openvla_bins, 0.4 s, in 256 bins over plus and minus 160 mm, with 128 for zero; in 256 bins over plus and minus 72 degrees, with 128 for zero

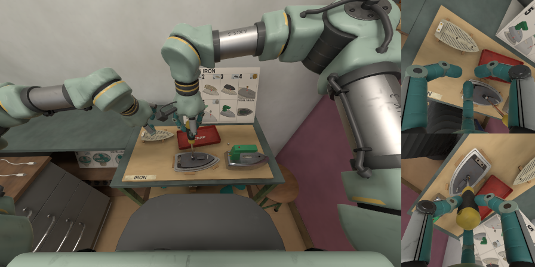R -34 -13 457, 0 67 75, -27 -72 64, 25, tips 0 -19 146, 18 10 146, -19 11 146. L -199 -42 524, 2 22 97, 47 -86 19, 23, tips 0 20 132, 17 -9 132, -17 -10 132. Base. Camera 559, 0 -67 -75

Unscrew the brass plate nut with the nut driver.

128 128 128 128 128 128 44 128 103 143 159 145 154 96 145 155 128 128 128 128 128 128 41 128 128 128 128 128 128 128 128 128 128 128 128
